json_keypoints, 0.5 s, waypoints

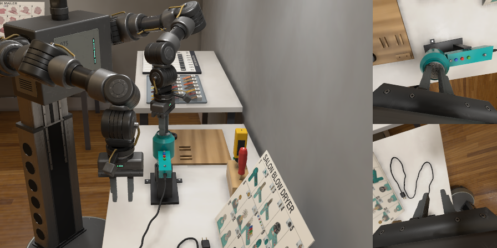R 668 -366 252, 0 0 -100, -78 -62 0, 29. L 479 61 219, 1 0 -100, 26 -97 0, 18. Base. Camera 1313 -1043 900, -50 75 -43, 82 56 2
{"right": {"points": [668.2, -366.5, 371.8, 687.1, -351.1, 251.9, 649.0, -381.4, 251.8]}, "left": {"points": [478.1, 60.5, 338.7, 484.1, 42.2, 218.7, 474.2, 79.0, 218.7]}, "base": [0.0, 0.0, 0.000]}

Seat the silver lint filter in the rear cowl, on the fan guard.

{"right": {"points": [669.5, -366.4, 371.3, 688.3, -351.0, 251.3, 650.2, -381.3, 251.3]}, "left": {"points": [478.7, 61.3, 344.1, 484.2, 42.6, 224.2, 474.3, 79.7, 224.1]}, "base": [0.0, 0.0, -0.001]}
